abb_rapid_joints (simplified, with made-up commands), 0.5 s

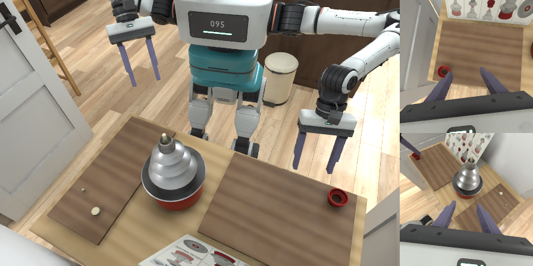R joints 143 61 -109 128 -71 67 -147, 414 -158 1092, 47 33 -82, 57 -82 0, 62. L joints 125 71 -123 113 -95 71 -133, 498 365 932, 38 3 -92, 9 -100 1, 82. Torso joints 301. Base. Camera 945 196 1587, -58 -22 -78, -28 96 -6
T_ROB_R: MoveAbsJ [143.4,61.4,-109.2,128.3,-71.4,67.3,-147.2], v10, fine, tool0;
T_ROB_R: g_MoveTo 62.3;
T_ROB_L: MoveAbsJ [125.3,70.9,-122.6,112.7,-95.3,70.5,-133.2], v10, fine, tool0;
T_ROB_L: g_MoveTo 82.3;
Set_torso [300.6];
Set_base [0.0,0.0,0.0];

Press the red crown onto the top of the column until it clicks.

T_ROB_R: MoveAbsJ [143.4,61.5,-109.2,128.3,-71.4,67.4,-147.3], v10, fine, tool0;
T_ROB_L: MoveAbsJ [117.3,77.5,-123.7,101.8,-98.5,63.7,-144.9], v300, fine, tool0;
Set_base [-0.2,0.0,0.0];
